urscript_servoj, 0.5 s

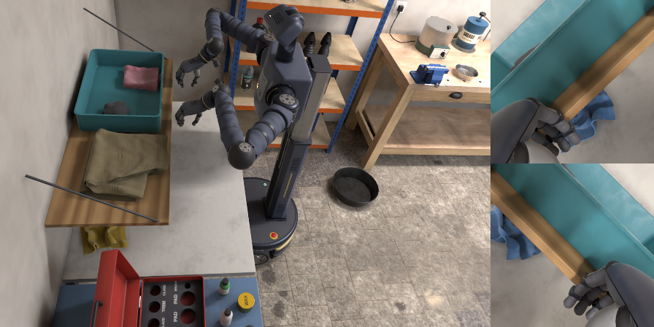R joints 92 47 -83 138 55 -86 78, 441 -102 1102, 10 3 -99, 97 22 11, 32, tips 15 23 124, 21 70 125, 4 70 125, -13 71 122, -28 73 109. L joints 94 58 -84 141 56 -82 76, 437 153 1102, 11 -2 -99, -98 16 -11, 32, tips 15 -23 124, 21 -70 125, 4 -70 125, -12 -71 122, -27 -73 109. Torso joints 745. Base. Camera 464 1384 2204, -16 -66 -73, -99 10 13
servoj([1.6022, 0.8231, -1.4413, 2.4077, 0.9632, -1.4949, 1.3654]) # right
rq_move(170) # right
set_thumb([0.015, 0.023, 0.124]) # right
set_index([0.021, 0.070, 0.125]) # right
set_middle([0.004, 0.070, 0.125]) # right
set_ring([-0.013, 0.071, 0.122]) # right
set_little([-0.028, 0.073, 0.109]) # right
servoj([1.6354, 1.0048, -1.4714, 2.4614, 0.9844, -1.4393, 1.3246]) # left
rq_move(171) # left
set_thumb([0.015, -0.023, 0.124]) # left
set_index([0.021, -0.070, 0.125]) # left
set_middle([0.004, -0.070, 0.125]) # left
set_ring([-0.012, -0.071, 0.122]) # left
set_little([-0.027, -0.073, 0.109]) # left
set_torso([0.745])
set_base([0.000, 0.000, 0.0000])

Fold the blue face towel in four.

servoj([1.6061, 0.8215, -1.4345, 2.4072, 0.9728, -1.4994, 1.3636]) # right
set_middle([0.004, 0.071, 0.125]) # right
servoj([1.6330, 1.0045, -1.4585, 2.4604, 0.9933, -1.4452, 1.3194]) # left
rq_move(169) # left
set_thumb([0.015, -0.023, 0.125]) # left
set_middle([0.004, -0.071, 0.126]) # left
set_torso([0.692])
